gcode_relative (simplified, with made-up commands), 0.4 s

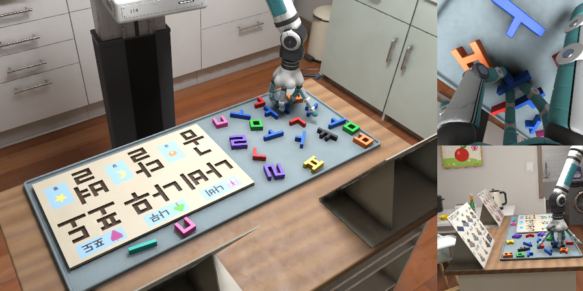R 494 354 827, 0 0 -100, 10 -99 0, 32, tips 0 -24 147, 112 -36 130, 14 20 147, -14 20 147, -113 -37 129. Base. Camera 1513 -422 1698, -68 35 -65, 45 90 1

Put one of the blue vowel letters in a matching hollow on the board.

G91 G1 X-0.3 Y0.5 Z3.9 A0.0 B0.0 C0.0 S16.8
M100 (thumb) 0.0 -0.4 -1.4
M100 (index) -3.4 1.7 3.5
M100 (middle) 0.8 0.8 -1.5
M100 (ring) -0.8 0.7 -1.5
M100 (little) 4.0 1.3 3.3
